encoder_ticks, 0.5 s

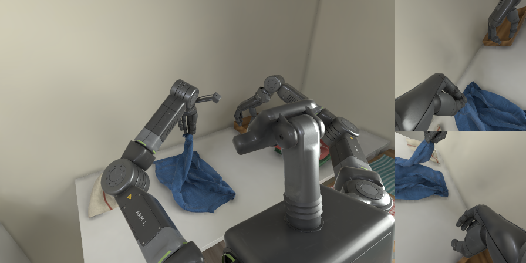R joints 107 49 -63 73 94 -81 -17, 645 -297 162, -1 0 -100, 75 67 0, 28, tips 15 25 124, 21 69 125, 4 68 125, -12 69 122, -27 71 109. L joints 115 13 -63 78 69 -91 35, 615 -14 227, 0 1 -100, -90 44 1, 0, tips 13 -45 124, 22 -47 125, 4 -53 127, -13 -47 122, -27 -49 110. Torso joints 115. Base. Camera -71 296 675, 77 -37 -51, -46 -89 -5
3269,2611,1326,2882,3119,1122,1849,28,15,25,124,21,69,125,4,68,125,-12,69,122,-27,71,109,3355,2196,1333,2933,2836,1013,2445,0,13,-45,124,22,-47,125,4,-53,127,-13,-47,122,-27,-49,110,115,0,0,2048

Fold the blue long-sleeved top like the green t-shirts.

3264,2612,1330,2863,3127,1117,1816,28,15,25,125,21,69,125,4,68,125,-13,69,122,-28,70,109,3335,2112,1319,2835,2817,1074,2383,0,20,-78,104,18,-28,115,5,-40,120,-13,-47,122,-27,-50,110,115,0,0,2048
